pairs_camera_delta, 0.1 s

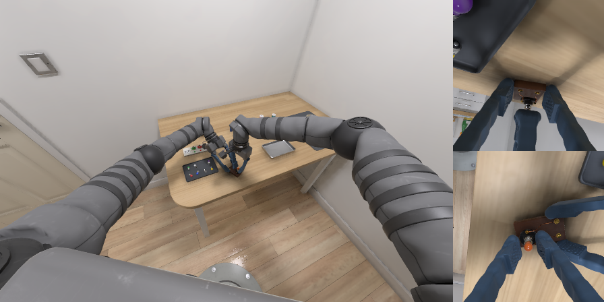R 59 84 751, 0 69 72, -72 -50 48, 20. L 20 80 789, 54 83 17, 67 -54 51, 39. Camera 1427, 0 -69 -73

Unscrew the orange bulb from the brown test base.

R: position x=+0 y=-1 z=+1 rotation rx=+0.5 ry=+25.5 rz=+26.9 | L: position x=+0 y=+1 z=+1 rotation rx=+0.3 ry=-0.1 rz=+0.0 grip=-6
